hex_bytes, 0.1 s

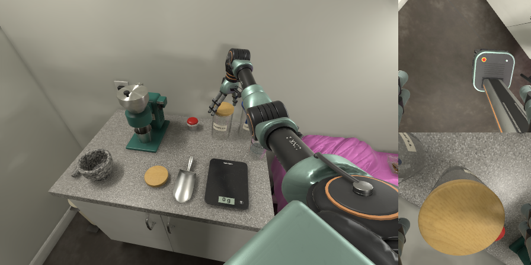R 117 491 698, -14 99 4, -81 -9 -59, 126, tips 0 -75 146, 12 73 147, -12 73 147. L -417 352 -60, 0 100 0, 81 0 58, 126, tips 0 75 145, 12 -74 147, -12 -74 147. Camera 1543, 0 68 73, 100 0 0

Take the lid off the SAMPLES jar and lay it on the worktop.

80080080080080080024A80081E8028007E18028007E1802800800800800800800000800800800800800800800800800
